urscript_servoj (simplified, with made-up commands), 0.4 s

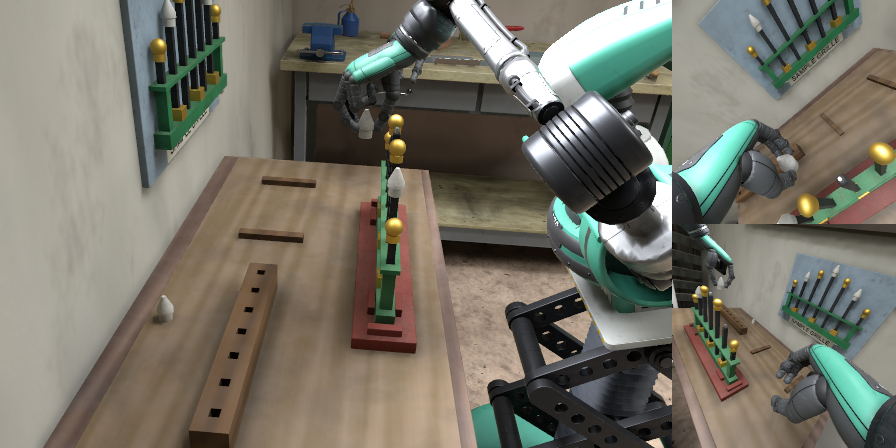R joints 126 98 -74 98 132 -85 -14, 427 -394 279, 1 42 -91, 84 49 24, 24, tips 15 27 124, 24 66 125, 6 66 125, -10 40 66, -21 39 60. L joints 149 35 -91 101 96 -88 63, 504 49 313, 1 -1 -100, -100 8 -1, 19, tips 15 -29 124, 24 -64 126, 6 -64 125, -10 -43 56, -22 -42 51. Torso joints 129. Base. Camera 497 935 615, 5 -88 -48, -100 -8 5
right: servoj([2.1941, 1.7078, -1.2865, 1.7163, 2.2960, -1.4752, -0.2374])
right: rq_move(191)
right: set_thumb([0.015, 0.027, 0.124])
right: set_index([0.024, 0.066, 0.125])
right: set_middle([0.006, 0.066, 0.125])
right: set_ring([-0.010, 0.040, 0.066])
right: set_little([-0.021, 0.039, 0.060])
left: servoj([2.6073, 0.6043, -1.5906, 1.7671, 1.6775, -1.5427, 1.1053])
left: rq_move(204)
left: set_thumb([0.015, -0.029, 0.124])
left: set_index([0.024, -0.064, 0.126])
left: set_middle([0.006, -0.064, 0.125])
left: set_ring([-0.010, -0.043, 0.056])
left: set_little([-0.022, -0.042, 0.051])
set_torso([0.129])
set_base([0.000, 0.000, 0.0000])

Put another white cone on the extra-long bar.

right: servoj([2.1933, 1.7073, -1.2872, 1.7173, 2.2956, -1.4735, -0.2367])
right: rq_move(190)
right: set_thumb([0.015, 0.028, 0.124])
right: set_middle([0.006, 0.067, 0.126])
right: set_little([-0.021, 0.039, 0.059])
left: servoj([2.6783, 0.4794, -1.5372, 1.7621, 1.7613, -1.6003, 1.2372])
left: rq_move(243)
left: set_thumb([0.016, -0.038, 0.122])
left: set_index([0.023, -0.058, 0.124])
left: set_middle([0.006, -0.060, 0.123])
left: set_ring([-0.011, -0.043, 0.056])
left: set_little([-0.021, -0.041, 0.051])
